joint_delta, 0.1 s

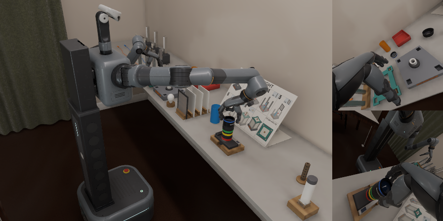R joints 86 93 -98 66 141 -105 -130, 440 -550 163, 3 2 -100, -46 89 0, 59, tips 16 9 123, 27 84 124, 6 84 125, -13 41 66. L joints 14 22 -11 143 14 -115 29, 458 207 169, 0 0 -100, -100 0 0, 96, tips 17 13 122, 29 -106 123, 6 -107 125, -18 -107 121. Torso joints 593. Base. Camera -453 -1362 902, 47 72 -51, 84 -54 0

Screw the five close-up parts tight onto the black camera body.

R521466477511426443349501t500500500i500499500m500500500r500500499 L502500501501501497500500 B500500500
